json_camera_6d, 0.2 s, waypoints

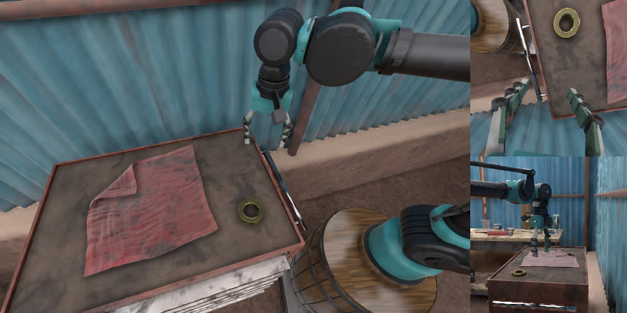R 81 -47 544, 1 63 78, -99 -10 10, 79. Camera 537, 0 -63 -78
{"arm": {"position": [0.081, -0.047, 0.544], "rotation": [-0.141, 0.771, -0.621, -0.990, -0.101, 0.100], "gripper": 0.079}}

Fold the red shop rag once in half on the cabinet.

{"arm": {"position": [0.029, -0.033, 0.544], "rotation": [-0.176, 0.765, -0.620, -0.984, -0.138, 0.109], "gripper": 0.072}}
